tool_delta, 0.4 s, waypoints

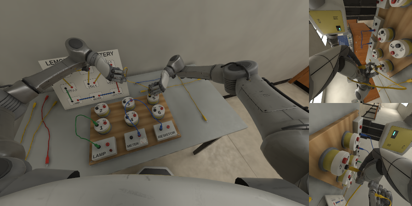R -35 495 447, -90 42 -11, 12 0 -99, 0, tips 18 42 123, 19 59 125, 7 47 76, -11 44 68. L -148 388 448, 75 56 35, -42 0 91, 0, tips 18 -41 122, 19 -63 123, 7 -49 68, -11 -47 60. Base. Camera 616, 0 81 59, 100 0 0

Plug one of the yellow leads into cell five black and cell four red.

R511500506500500500500t501511496i502489495m500500495r500501495 L500500500t501488496i502512494m500501500r500500500 B500500500
